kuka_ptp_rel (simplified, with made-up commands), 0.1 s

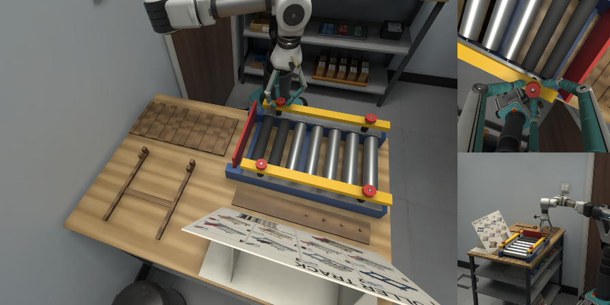R joints 98 98 -79 139 99 -98 -166, 361 -432 115, 0 0 -100, -89 -47 0, 38, tips 0 -25 199, 22 13 199, -22 13 199. Torso joints 262. Base. Camera 720 -915 683, -47 33 -82, 65 75 -7

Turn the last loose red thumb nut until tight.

PTP_REL {A1 0.39, A2 0.04, A3 -0.42, A4 -0.05, A5 -0.03, A6 -0.03, A7 0.11}
GRIP(28.4)
SET_thumb({thumb_x 0.0, thumb_y 1.4, thumb_z 0.0})
SET_index({index_x -1.0, index_y -0.5, index_z 0.0})
SET_middle({middle_x 1.0, middle_y -0.5, middle_z 0.0})
